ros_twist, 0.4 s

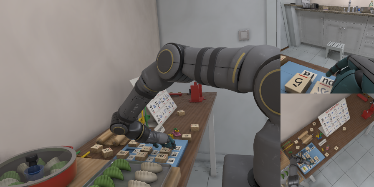R 395 -383 49, 0 -65 -76, -100 1 0, 36, tips 13 6 105, 12 73 106, 6 36 62. Base. Camera 156 390 404, 37 -91 -18, -93 -36 -10

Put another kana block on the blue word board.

twist: {linear: {x: -0.078, y: 0.066, z: 0.088}, angular: {x: -0.03, y: 0.00, z: 0.20}}
gripper: {position: 0.038}
thumb: {thumb_x: 0.000, thumb_y: 0.000, thumb_z: 0.000}
index: {index_x: 0.000, index_y: 0.000, index_z: 0.000}
middle: {middle_x: 0.000, middle_y: 0.000, middle_z: 0.000}
cmd_vel: {linear: {x: 0.000, y: 0.000}, angular: {z: 0.000}}
